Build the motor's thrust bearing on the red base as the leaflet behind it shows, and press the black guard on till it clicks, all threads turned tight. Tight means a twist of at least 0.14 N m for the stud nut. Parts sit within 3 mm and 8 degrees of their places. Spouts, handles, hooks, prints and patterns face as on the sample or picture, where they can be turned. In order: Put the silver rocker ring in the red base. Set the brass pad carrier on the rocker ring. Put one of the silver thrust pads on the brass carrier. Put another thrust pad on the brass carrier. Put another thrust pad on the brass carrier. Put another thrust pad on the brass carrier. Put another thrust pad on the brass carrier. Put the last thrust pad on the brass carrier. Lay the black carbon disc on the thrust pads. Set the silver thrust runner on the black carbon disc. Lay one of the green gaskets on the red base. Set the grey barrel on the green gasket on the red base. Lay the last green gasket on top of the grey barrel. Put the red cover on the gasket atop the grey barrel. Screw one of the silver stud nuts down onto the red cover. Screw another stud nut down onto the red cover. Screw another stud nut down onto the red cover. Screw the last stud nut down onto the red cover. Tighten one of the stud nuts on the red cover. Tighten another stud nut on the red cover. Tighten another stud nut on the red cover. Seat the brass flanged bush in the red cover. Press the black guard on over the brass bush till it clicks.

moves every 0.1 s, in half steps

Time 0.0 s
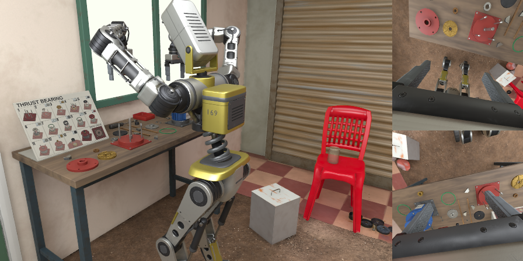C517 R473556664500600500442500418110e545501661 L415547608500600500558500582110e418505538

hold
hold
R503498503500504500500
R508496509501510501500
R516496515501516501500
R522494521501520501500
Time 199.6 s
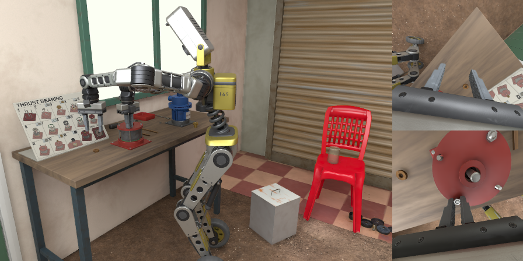C517 R413616639500600500575500566012e441572705 L387601578500600500401500512051e450535542

R497502503501606501500
R498502504501568501500
hold
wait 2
R500500500500500500500
hold
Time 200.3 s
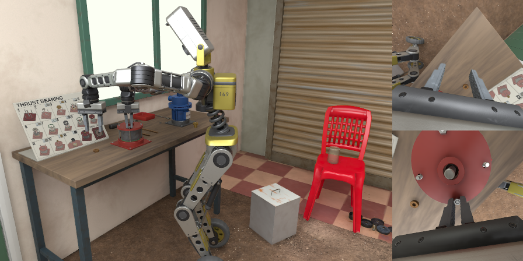C517 R413616639500600500598500520012e442573704 L387601578500600500401500512051e450535542

hold
hold
R500500503500496500510
R498502504501484499508
R498502504501446499500
R500500500500406500500
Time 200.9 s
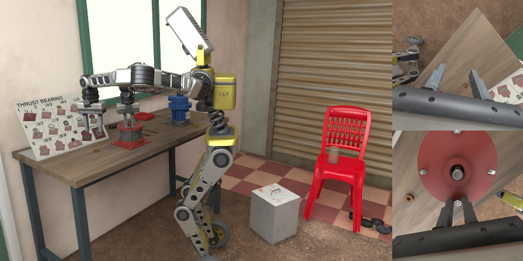C517 R413616640500600500589499546020e441573705 L387601578500600500401500512051e450535542

R500498500500386500500
R500500500500382500500
R500500500500382500500
R500500500500382500500
R500500500499380499500
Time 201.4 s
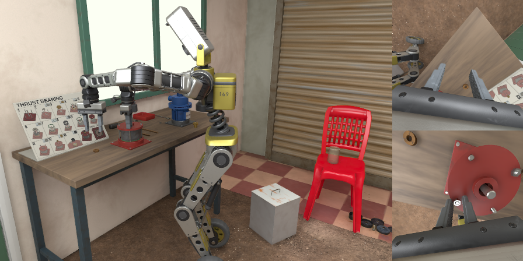C517 R413616640500600501502499600020e440568706 L387601578500600500401500512051e450535542

R500500500499380499500
R500500500500382500500
R500500500500382500500
R500498500500382500500
R500500500500382500500
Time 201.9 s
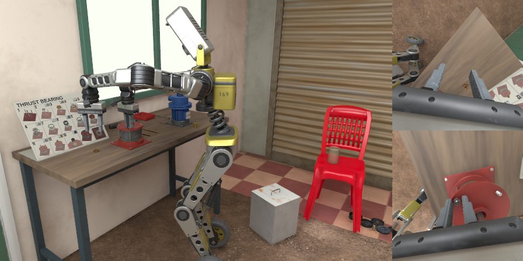C517 R413616640500600501413500549020e440565706 L387601578500600500401500512051e450535542

R500500500499382499500
R500500500499382499500
R499500501500382500500
R500500500500380500500
R500500500500380500500e500500500
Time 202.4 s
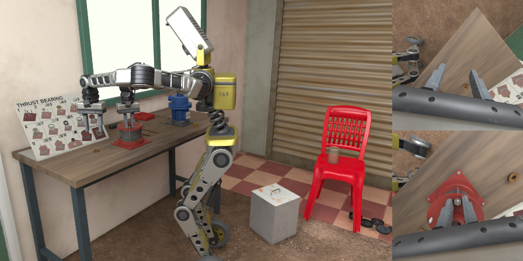C517 R413616640500600501416500445020e440562706 L387601578500600500401500512051e450535542

R500500500500382500500
R500500500499382499500
R500500500499382499500
R500500500500382500500
R500500500500382500500
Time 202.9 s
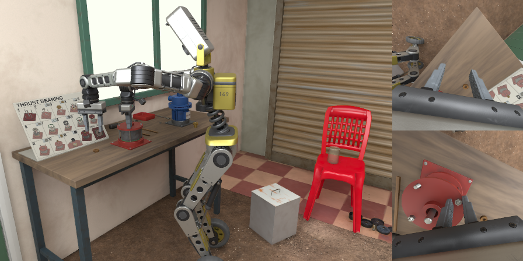C517 R413616640500600500509500400020e440562707 L387601578500600500401500512051e450535542

R500500500500380500500
R500500500500388500500
R500500500500430500500
R500500500500474500500
hold
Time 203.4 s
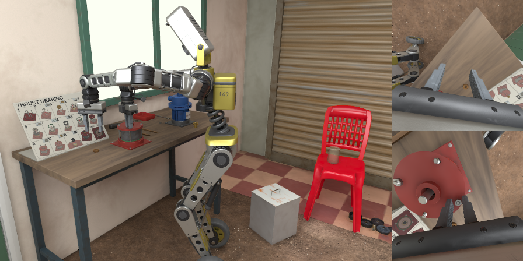C517 R413616640500600500567500426020e440560707 L387601578500600500401500512051e450535542

hold
R500500500500548500489
R500500500500598500500
R500500500500618500500
R499500501500620500500
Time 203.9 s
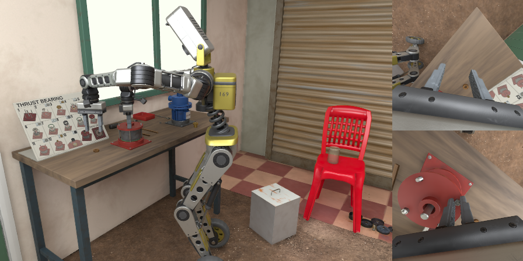C517 R413616639500600500507500400012e440561707 L387601578500600500401500512051e450535542

R499500501500620500500
R499500501500620500500e500512497
R499500501501620501500
R499500501501620501500
R499500501500618500500
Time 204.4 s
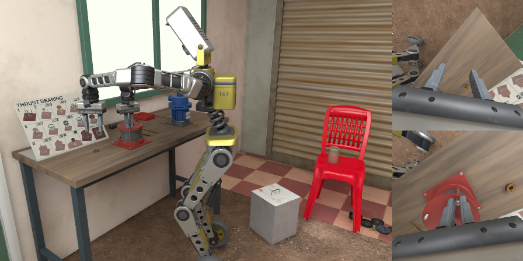C517 R413616639500600500414500448012e440563706 L387601578500600500401500512051e450535542

R499500501500618500500
R499500501500620500500
R499500501500620500500
R499500501500620500500
R499500501500620500500
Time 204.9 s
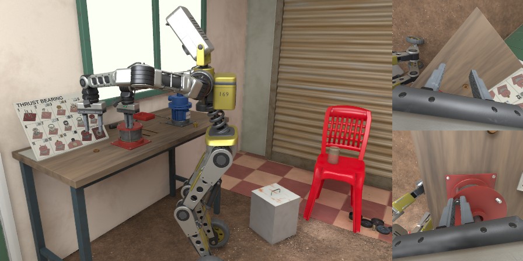C517 R413616639500600500414500552012e440565706 L387601578500600500401500512051e450535542

R499500501501620501500e503518497
R500500503501620501500
R499500501500620500500
R499500501500618500500
R499500501501618499500
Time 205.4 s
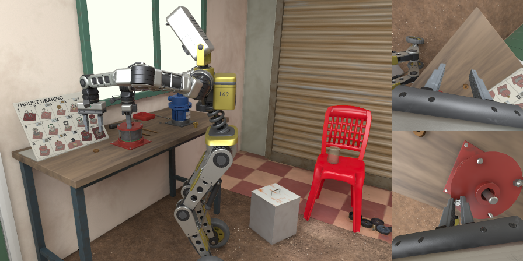C517 R413616639500600500506500600012e441569706 L387601578500600500401500512051e450535542

R499500501501620499500
R499500501501620501500
R499500501501620501500
R499500501500620500500
R499500501500612500500
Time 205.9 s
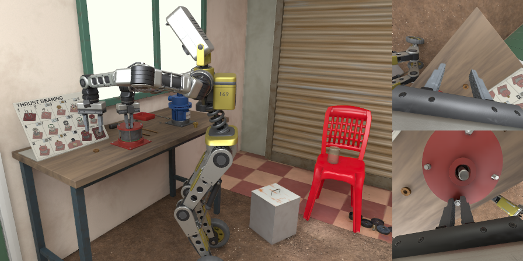C517 R413616639500600500591500541012e441572705 L387601578500600500401500512051e450535542

R499500501500570500500
R499500501500526500500
hold
hold
R499500501501496501510
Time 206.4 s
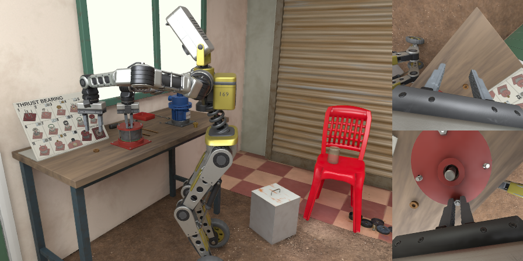C517 R413616639500600500598500520012e442573705 L387601578500600500401500512051e450535542

R499500501501484501508
R500500500500444500500
R501500499500406500500
R500500500500386500500
R500500500500382500500
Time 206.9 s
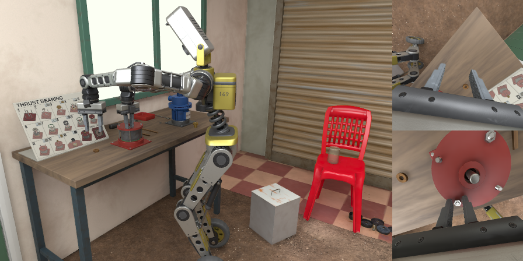C517 R413616640500600500562500578020e441570705 L387601578500600500401500512051e450535542

R500500500500382500500
R501500499500380500500
R500500500500380500500
R500500500500382500500
R500500500500382500500
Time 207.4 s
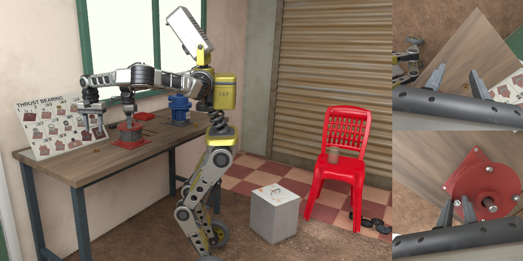C517 R413616640500600500460500592020e440567706 L387601578500600500401500512051e450535542

R500500500500382500500e499496499
R500500500501382499500
R500500500501382499500
R500500500500380500500
R500500500499380499500
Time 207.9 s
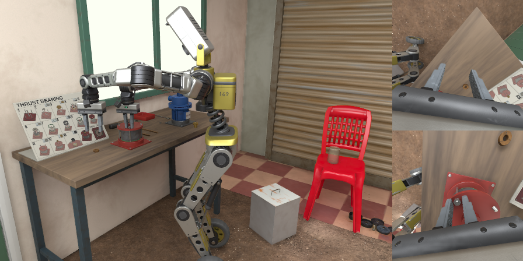C517 R413616640500600501402500518020e440564706 L387601578500600500401500512051e450535542

R500500500499382499500
R500500500500382500500
R500500500500382500500
R500500500500382500500
R500500500500382500500
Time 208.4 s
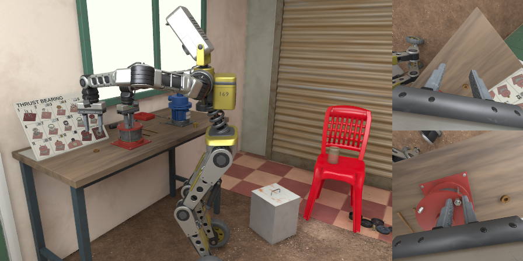C517 R413616640500600500447500415020e440562706 L387601578500600500401500512051e450535542

R500500500500382500500
R500500500500382500500
R500500500500380500500
R500500500501380499500
R500500500501390499500
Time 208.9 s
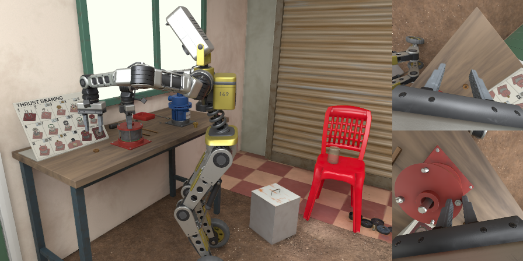C517 R413616640500600501550500413020e439560707 L387601578500600500401500512051e450535542

R500498500500430500500
hold
R500500500500496500500
hold
hold
R500500500500548500489e501510501
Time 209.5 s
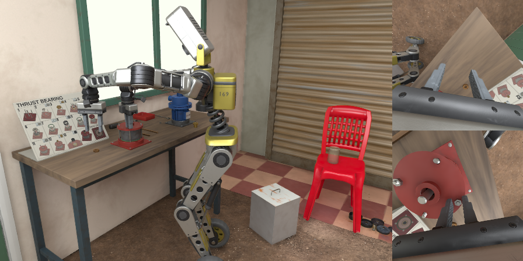C517 R413616640500600500564500423020e439560706 L387601578500600500401500512051e450535542

R500500500500598500500
R500500500500618500500
R499500501500618500500
R499500501500620500500
R499500501500620500497
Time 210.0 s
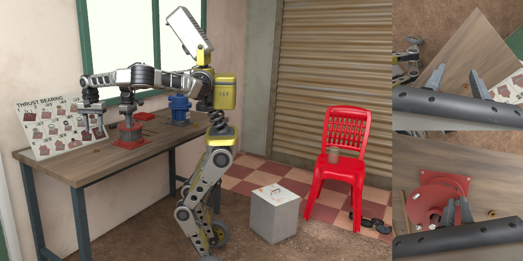C517 R413616639500600500464500407012e440562706 L387601578500600500401500512051e450535542

R499500501500620500497
R499500501501620501497
R499500501501620501505
R499500501500620500500
R499500501500620500500
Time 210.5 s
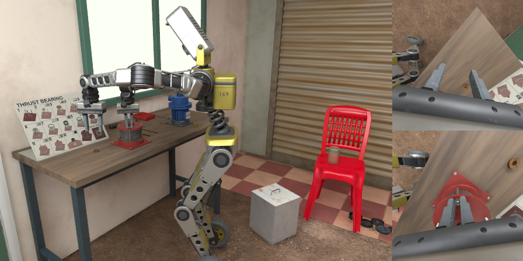C517 R413616639500600500401500489012e440563706 L387601578500600500401500512051e450535542

R499500501500618500500e501514499
R499500501501618501500
R499500501501620501500
R499500501500620500500
R499500501500620500500
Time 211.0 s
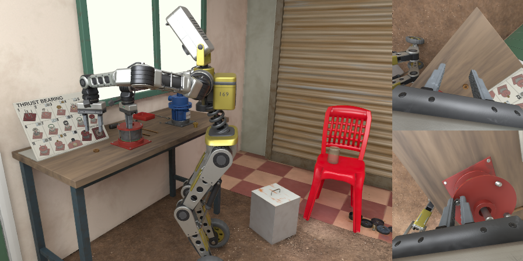C517 R413616639500600500444500583012e440566706 L387601578500600500401500512051e450535542

R499500501500620500500
R499500501501620501500
R499500501501618501500
R499500501500618500500
R499500501500620500500e503520494
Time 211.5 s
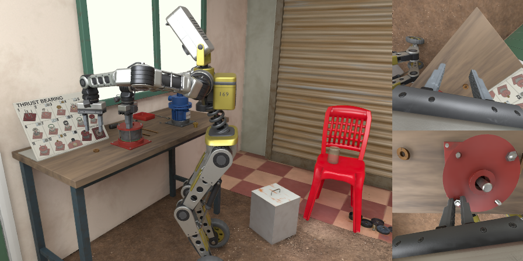C517 R413616639500600500548500588012e441569706 L387601578500600500401500512051e450535542

R499500501500620500500
R499500501500620500500
R499500501501612499500
R499500501501570499500
R499500501500526500500
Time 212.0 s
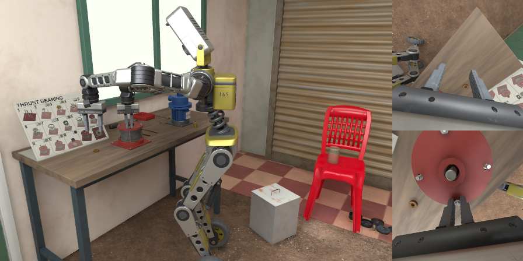C517 R413616639501600500598500521012e441573705 L387601578500600500401500512051e450536542

hold
hold
R499500501501496501510
R499500501501484501508
R499500501500446500500
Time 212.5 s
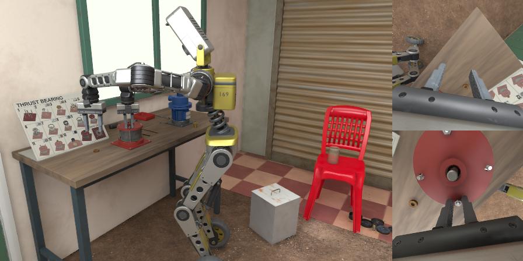C517 R413616640500600500596500529020e441573705 L387601578500600500401500512051e450536542

R501500499500406500500
R501500499500384500500
R501500499500380500500
R500500500500382500500
R500500500500382500500
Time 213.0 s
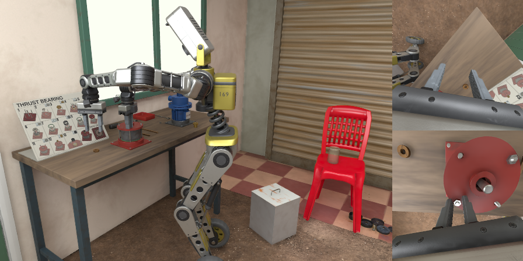C517 R413616640500600500523500597020e441569706 L387601578500600500401500512051e450536542

R500500500500382500500
R500500500500382500500
R500500500500382500500
R500500500500380500500
R500500500500380500500
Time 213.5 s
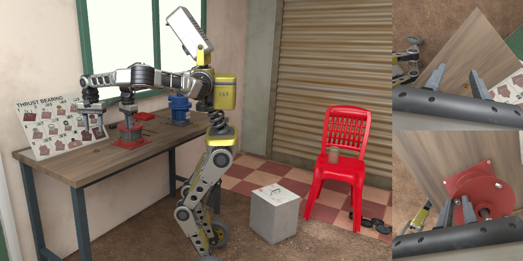C517 R413616640500600500425500566020e440565706 L387601578500600500401500512051e450536542

R500500500500382500500
R500500500501382499500
R500500500501382499500
R500500500499382499500e500502500
R500500500499382499500
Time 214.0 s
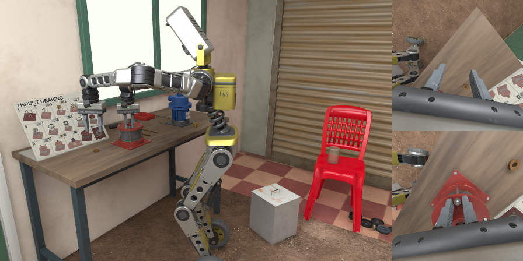C517 R413616640500600500406500465020e440564706 L387601578500600500401500512051e450535542

R500500500500382500500
R500500500500380500500
R501500499500380500500
R500500500500382500500
R499500501500382500500
